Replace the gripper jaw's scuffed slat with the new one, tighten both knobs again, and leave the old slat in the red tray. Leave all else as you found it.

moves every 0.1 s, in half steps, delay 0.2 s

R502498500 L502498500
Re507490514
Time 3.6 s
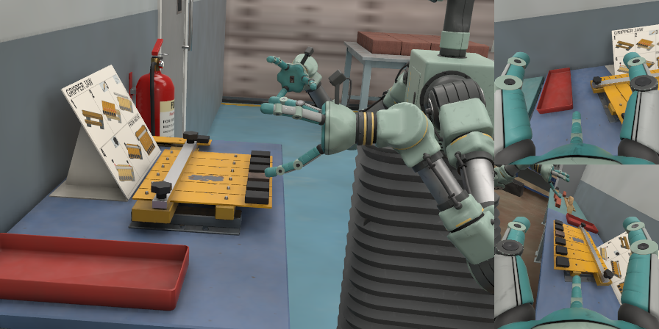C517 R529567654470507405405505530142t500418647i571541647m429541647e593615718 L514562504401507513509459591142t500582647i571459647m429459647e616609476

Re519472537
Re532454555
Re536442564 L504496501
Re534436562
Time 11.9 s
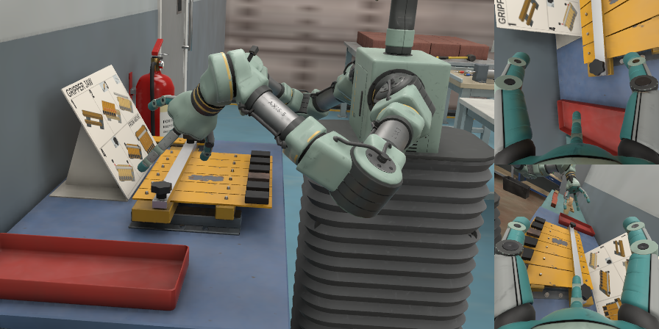C517 R491567641479507402402505521142t500418647i571541647m429541647e556598728 L465576523450566556587539532142t500582647i571459647m429459647e550571463

hold
R502498500500500498500t500501500i499500500m501500500 L502498500498502500500t500499500i499500500m501500500
R500500500501506488500t500509500i492496500m508496500 L502498502492512506500t500491500i492505500m508505500
R498500502501512476500t500512500i490494500m510494500 L502500504484524511500t500488500i490506500m510506500
R494502502502520458500t500511500i491494500m509494500 L500500506471540521500t500489500i490506500m510506500
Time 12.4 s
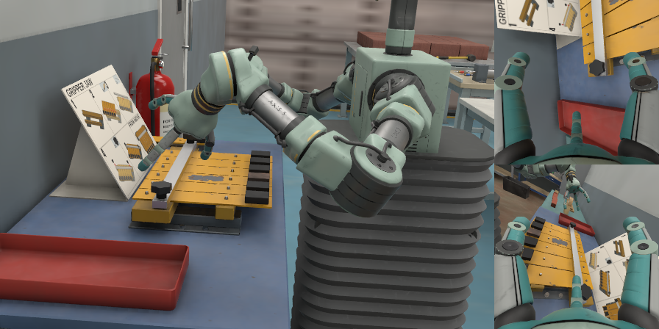C517 R491567641479507402402505521142t500418647i571541647m429541647e556598728 L465576523450566556587539532142t500582647i571459647m429459647e550571463

R490504502502526442500t500508499i491495499m509495499 L498500506463552526500t500492500i491505500m509505500
R488506501503532432500t500506500i491495500m509495500 L498500508455562532500t500494500i490505500m510506500
R486506499503536424500t500505500i491495500m509495500 L498502508453566534500t500495500i490505500m510505500
R486506499503538422500t500506500i490494500m510494500 L498502508450568536500t500495500i491506500m510505500
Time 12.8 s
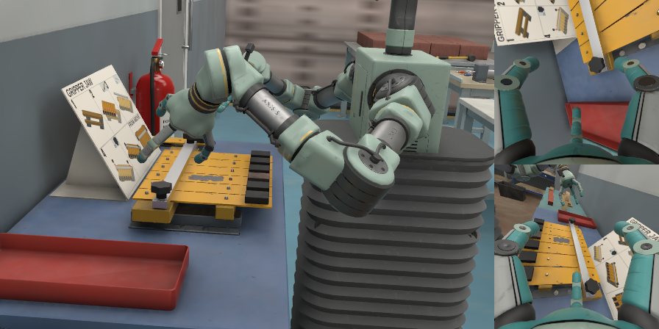C517 R490568641473513405407524530120t500432647i559534647m441534647e557594731 L465576524454569556586549510119t500568647i559466647m441466647e547571465

R484506499503538420500t500507500i490494500m510494500 L498502508450570536500t500493500i491506500m510506500
R484506501503538420500t500508500i490494500m510494500 L498502508448570536500t500492500i490506500m510506500
R484506501503538420500t500508500i490494500m510494500 L498502510449570534500t500492500i490506500m510506500e455504530
R484506501503538422500t500508500i490494500m510494500 L498502510451572534500t500492500i490506500m510506500e455506532
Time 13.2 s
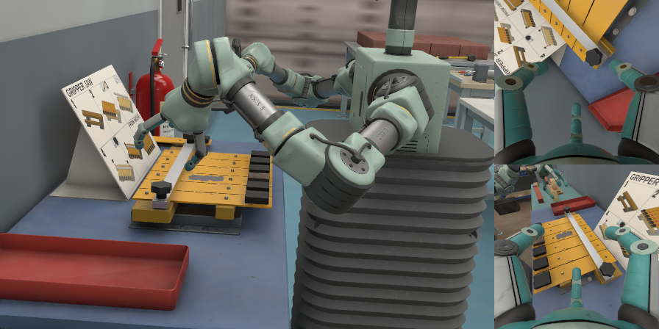C517 R487570641463529412433558547096t500440647i547527647m453527647e555584735 L464577525461576552570561464097t500561647i547473647m454473647e540572469

R484506499503538422500t500508500i490494500m510494500 L498502510453574532500t500492500i489506500m510506500
R482506499503538420500t500508500i495497500m505497500 L498502508457576530500t500492500i495503500m505503500
R482506499503538420500t500511500i495497500m505497500 L498502508457578528500t500489500i495503500m504503500
R482506499503538422500t500512500 L498502508461580526500t500488500
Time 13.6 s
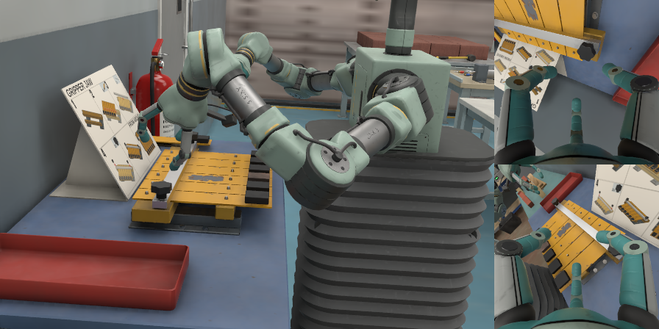C517 R484572641463548421475577558072t500450647i535520647m465520647e548577733 L464578526465582545535556425071t500551647i535480647m465480647e533572473

R482506499503540424500t500503499i494497498m506496498 L498504508461580524500t500497499i494503498m506503498
R482508501503546428500t500511497i483491494m516491494 L498504508463582522500t500489497i484509494m516509494e461500534
R482508499503552430500t500503499i497498499m503499499 L498502510463584520500t500496499i497501499m503502499e465494531
R482508499505560438500t500510498i492495498m508496498 L498500510465584521500t500490498i492504498m508504498e471482523
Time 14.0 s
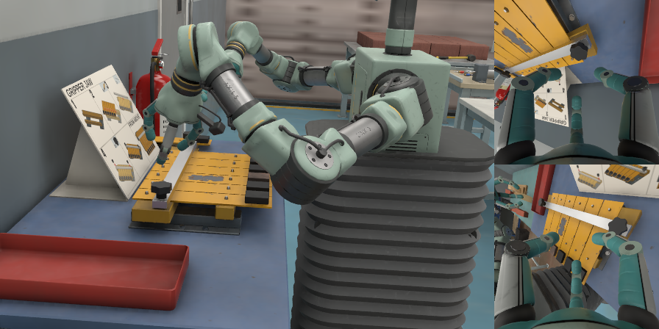C517 R480574641472564429524577560056t500462647i530517647m470517647e538571729 L463579527471587539489538408056t500539647i530483647m470483647e528572477

R482508499504566444500t500498502i509505503m491505503 L498502510465584519500t500501501i509495503m491495503e480462511
R482508499508570452500 L500502508465584519500e482464511
R484508497510574456500 L500502508465584519500e484466511
R484508497512576460500t500499500 L500502508467586517500t500502501e483470513
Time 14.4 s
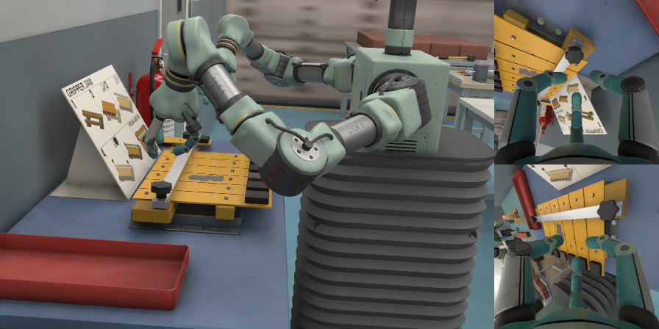C517 R477576641477575438567558546039t500469645i522513644m478513644e531566724 L462580528478592533443515419039t500531645i522487644m478487644e523569481

R484508497512580464500 L498502510469588515500e479470517
R484508497513580467500 L498504510474588511500e481466515
R484508497513580467500 L498502510476590509500e481472517
R484506497513580467500 L498502508478590507500e481466517
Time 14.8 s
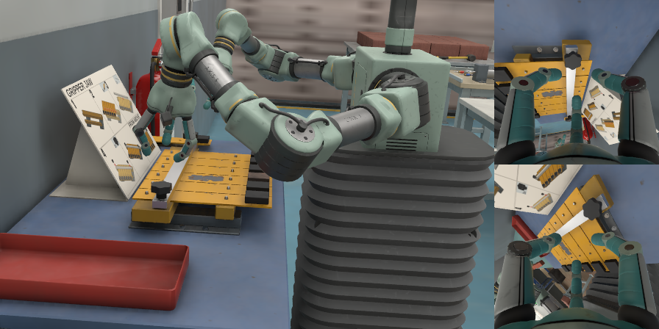C517 R474578641473584454592537515053t500465646i530517646m470517646e525561719 L462581529483596524411496454054t500535647i530483647m470483647e521563482

R484508497513580467500 L498502508480592505500e479466519
R482508499513580467500 L498502508480590501500
R482508499514578465500e472474463 L498502510482590501500e479464525
R480508499514578465500e457468434 L498502510482592501500e479466525
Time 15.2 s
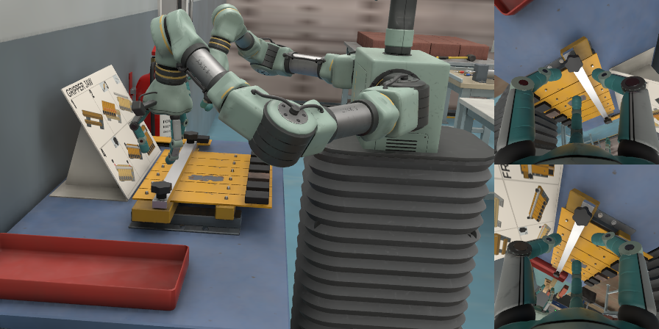C517 R471580641473593473594519474054t500465646i530517646m470517646e519555712 L461582530490598518401489504054t500535647i530483647m470483647e518558484

R480510499514578465500 L498504510482592501500e483462523
R480516497515578467500 L500504510480592501500e479466527
R482528497513576469500 L500512510480588499500e481480527
R488548499511560474500e478498457 L500536508484574499500e481512521
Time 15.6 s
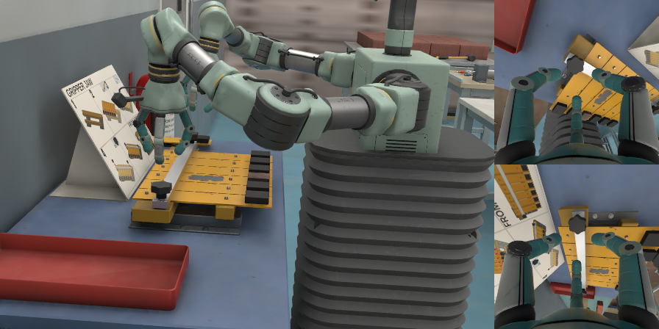C517 R468582642485598490576505435054t500465646i530517646m470517646e512550703 L461583532497599510416492554054t500535647i530483647m470483647e515552488

R492570502507540482500 L500564506488556499500
R498580502 L502582504494534500500
R500578500500508498500 L502582502
R502564500500502500500 L504568502
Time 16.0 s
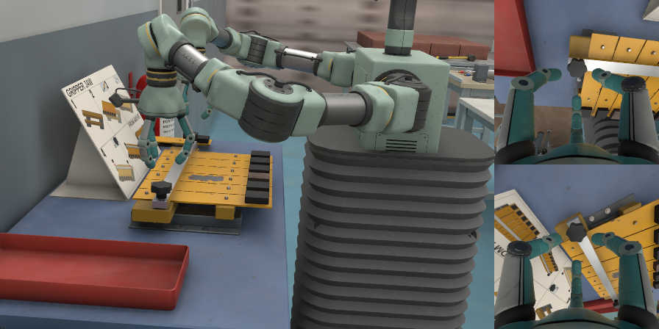C517 R465589642499600500548500412054t500465646i530517646m470517646e508549695 L460588532501600501448499585054t500535647i530483647m470483647e513551491

R504546502 L504552500
R502526502 L504528502
hold
R502502500
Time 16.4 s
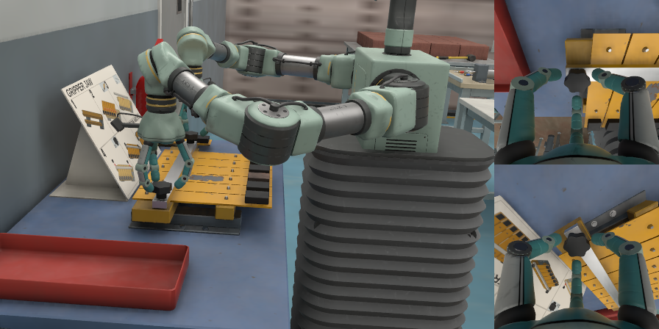C517 R465601642500600500545500411054t500465646i530517646m470517646e508557695 L460601533501600500454500589054t500535647i530483647m470483647e513561490

hold
hold
L502498500
hold
R504494502
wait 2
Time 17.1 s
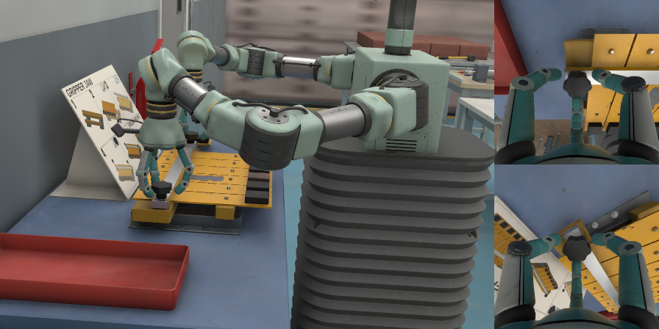C517 R465603642500600500545500411054t500465646i530517646m470517646e508558696 L460603533500600500454500589054t500535647i530483647m470483647e513562490

hold
R504498500
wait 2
Rt500508500i493496500m507496500 Lt500491500i493504500m507504500
Rt500511500i490494500m510494500 Lt500488500i490506500m510506500
Rt500511500i490494500m510494500 Lt500488500i490506500m510506500
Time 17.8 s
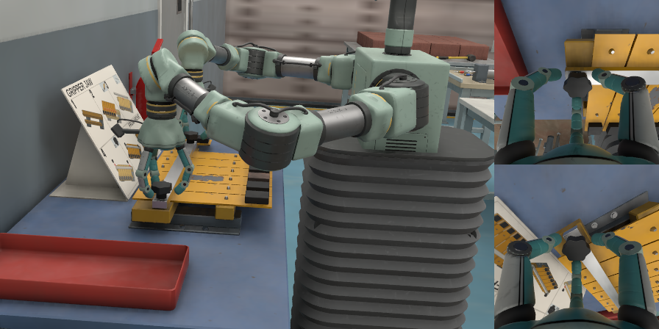C517 R465602642500600500545500411054t500465646i530517646m470517646e508558696 L460603533500600500454500589054t500535647i530483647m470483647e514562490

Rt500503499i495497498m505497498 Lt500497499i496502499m504502499
Rt500511495i486492493m514492493 L502496500t500489494i487507493m514508493
Rt500521489i474485484m526485484 Lt500479489i476514485m525515484
Rt500526486i469482478m532482478 Lt500481491i479512488m522513487
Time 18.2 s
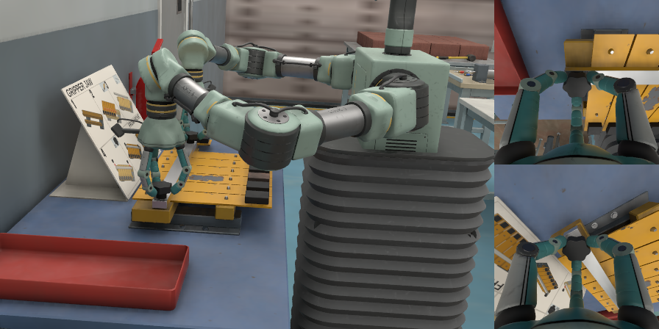C517 R465602642500600500545500411037t500474647i522513647m477513647e508558696 L460603533500600500454500589036t500526648i522487647m477487647e513562490

Rm531482479
Rt500525487i469482479
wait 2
Lm522513488
hold
R504492500
hold
Lt500480491i479513487m523514486
Lt500478489i476515485m526516483
Lt500475487i473517482m529518480
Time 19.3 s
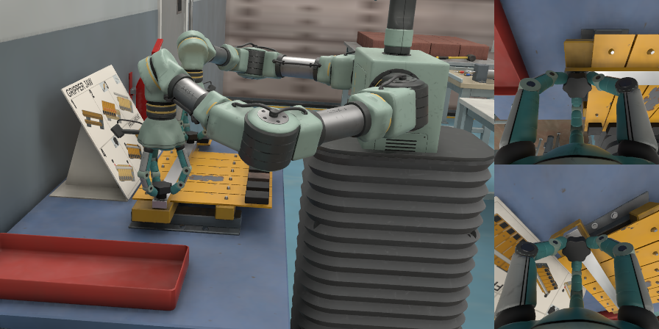C517 R465603642500600500545500411033t500475645i521512645m479512645e508558696 L460603533501600500454500589033t500525646i520488645m478487646e514563490

Lt500474486i471517480m530519478
Lm530519479
R504492500500492500500 L504494500500494502500
R504492502500480500500 L504494500498480502500
R504492504500454500500 L506494500498452502500
R504492504500424502500 L506494500500414500500
R504492502500400502500 L504494500500384500500t500477489i474516484m527518482
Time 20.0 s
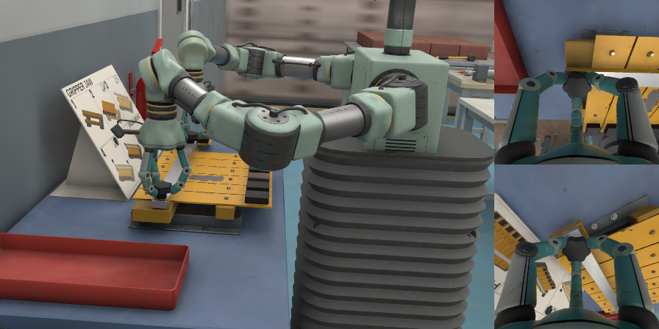C517 R465603642500600500550500414033t500475645i520513645m478512645e508557696 L460603533500600500449500586033t500525645i520488645m479488645e514562490

R504492502500386500500i471480479 L504494500500366500500t500476488i473516482m528518481
R504492502500382500500 L504494500500360500500t500474487i471517481m530519479
R504492502500380500500 L504494500500358502500t500480490i477513486m524516485
R504492502500380500500 L504494500500358502500t500482492i480512489m520514488
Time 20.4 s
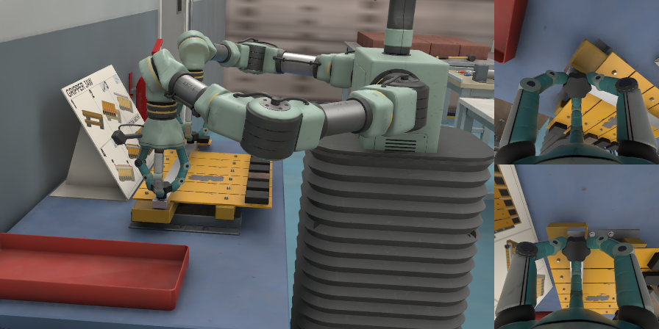C517 R465603642500600500588500452033t500475645i520512645m478512645e509554697 L460603533500600500408500540033t500525646i521488645m479487645e514558489

R504492502500380500500e502480500 L504492500498358500500t500480490i477514486m524516485
R504492502500382500500 L502494500500360500500t500477489i474515484m527518482
R504492502500382500500 L502494500500360500500t500478489i475515485m526518483
R504492502500380500500 L502494500500360502500t500477489i474516484m527518482
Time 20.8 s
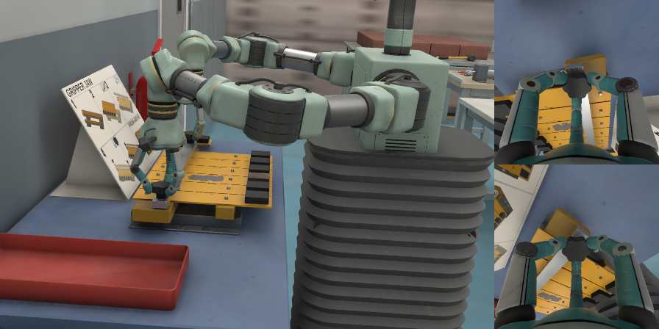C517 R465603642500600500598500518033t500475645i521512645m479512645e509549697 L461603533500600500408500462033t500525646i520488645m478488645e515552488

R504492502500380500500 L502494500500358500500t500475487i471517481m530520479
R504492502500380500500 L502494500500358500500
R504492502500380500500 L502492500500358500500
R506492502500380500500 L502492500498358500500
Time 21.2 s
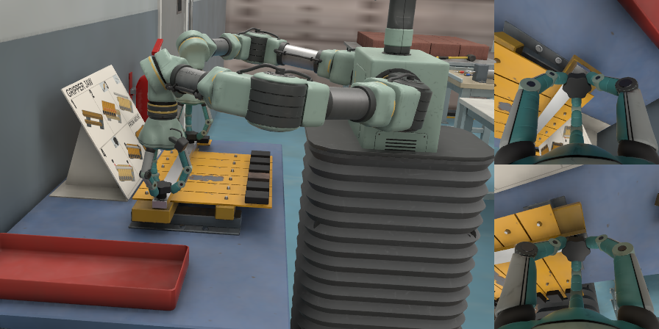C517 R465603642500600500559500581033t500475645i521512645m479512645e510545697 L461603533500600500472500404033t500525645i520488645m479487645e516544488

R506492502500380500500 L502494500498360500500
R506492502500380500500 L504494498498360500500
R506492502500380500500 L504492498500360502500
R506492502500380500500e498486492 L504492498500358502500
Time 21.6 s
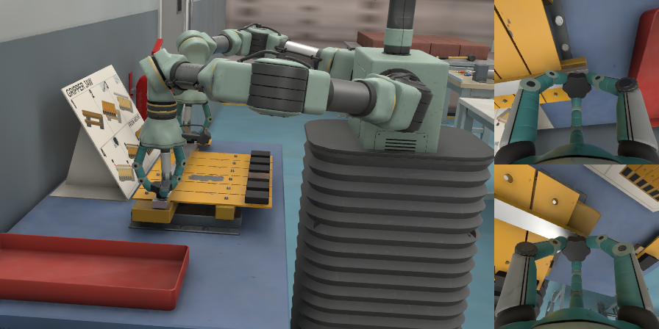C517 R465602642500600500495500600033t500475645i521511645m479512645e510541697 L460603533500600500549500413033t500525645i521488645m479487645e516539489

R506492502500380500500e498488492 L504492498500358500500
R506492502500380500500e498490492 L504494498500358500500
R506492502500380500500 L504494498500358500500
R506492502500380500500 L504494498498360500500
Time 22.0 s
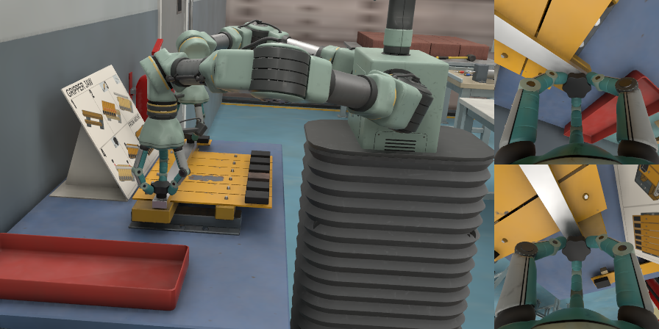C517 R465602642500600500433500575033t500475645i522511645m480512645e511539697 L460603533500600500597500474033t500525645i521488645m479487645e517533490

R506492502500380500500 L504492498498360500500e495476518
R506492502500400500500 L504492500498384500500i470517480m528521479
R506492502500438500500 L506494500500426500500
Rt500513495i483490492m516490492 L506494500500466500500t500487495i484509492m515512492
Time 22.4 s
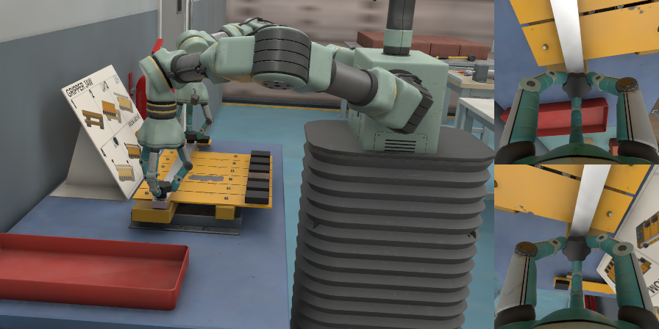C517 R465602642500600500403500525033t500475645i522511645m480512645e511537697 L460603533500600500591500542033t500525645i521489645m479487645e517528492

Rt500499500i499500500m501500500 Lt500499500i500500501m501500500
Rt500498500i501500500m499501500 Lt500501500i501499500m499499500
R506494502502502500500t500497500i502500500m498501500 L506494500500504500500t500502500i502499500m498499500
R504496502502506500500t500497500i502500499m497501499 L504496500500508500500t500503499i502499499m497499499
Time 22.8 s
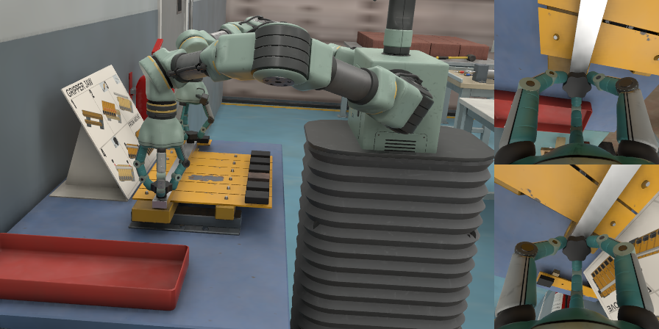C517 R465602642500600500400500506036t500474646i523513646m478514646e511536696 L460603533500600500579500562036t500526646i523488646m478487646e517527493

R502498500500512500500t500494500i505502499m494503499 L502498500500512500500t500507500i505497500m494497500
R502500500500526500500i506503499m494503500 L502498500500524500500i506496500m494497501
R502500500500542500500t500495501i505503500m495502501 L502498502500542500500m495498501
R502500502500570500500i502502501m497501501 L502498502500570500500t500502501m497499501
